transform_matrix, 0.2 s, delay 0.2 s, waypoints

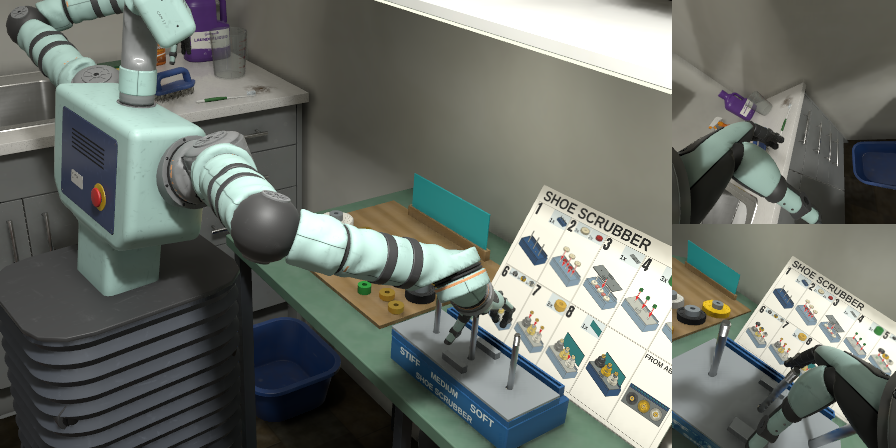R 325 -590 130, 7 26 -96, 99 -12 4, 81, tips 12 -15 101, 18 89 104, 3 93 103. L 380 450 343, 0 0 -100, -76 -65 0, 81, tips 13 10 103, 18 -89 104, 3 -90 105. Base. Camera -543 -1285 862, 57 69 -45, 78 -63 2
right matrix: 0.105 0.992 0.070 0.325 0.959 -0.119 0.257 -0.590 0.263 0.040 -0.964 0.130; gripper: 0.081; thumb: 0.012 -0.015 0.101; index: 0.018 0.089 0.104; middle: 0.003 0.093 0.103
left matrix: 0.645 -0.764 -0.002 0.380 -0.764 -0.645 0.001 0.450 -0.002 0.001 -1.000 0.343; gripper: 0.081; thumb: 0.013 0.010 0.103; index: 0.018 -0.089 0.104; middle: 0.003 -0.090 0.105
base: 0.000 0.000 0.000

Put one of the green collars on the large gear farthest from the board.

right matrix: 0.102 0.992 0.072 0.325 0.956 -0.118 0.270 -0.589 0.277 0.042 -0.960 0.194; gripper: 0.080; thumb: 0.012 -0.014 0.101; index: 0.018 0.092 0.102; middle: 0.003 0.093 0.104
left matrix: 0.645 -0.764 -0.001 0.380 -0.764 -0.645 0.001 0.449 -0.002 0.000 -1.000 0.343
